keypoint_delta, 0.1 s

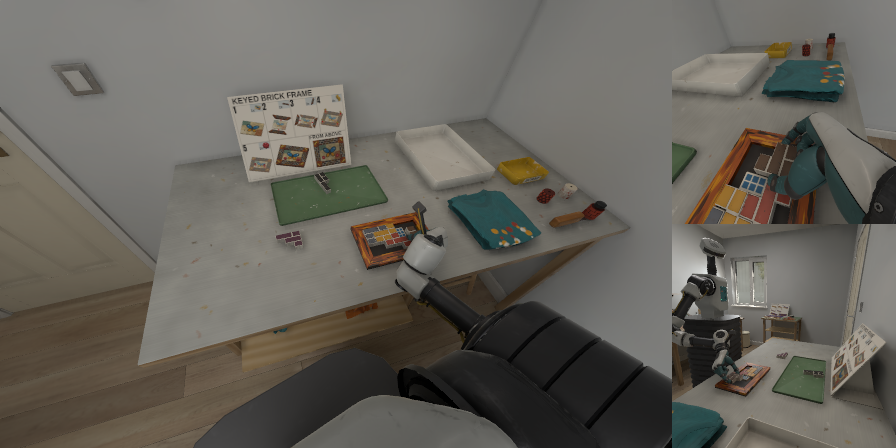R 264 624 481, -21 75 63, 96 5 26, 30, tips 15 15 124, 15 75 125, 6 45 62, -10 43 56, -22 42 51. Base. Camera 663, 1 77 64, 100 -1 0

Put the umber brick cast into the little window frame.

R507503500504498503475500495t502522496i502480495m500500500r500500500l500500500 B500500500
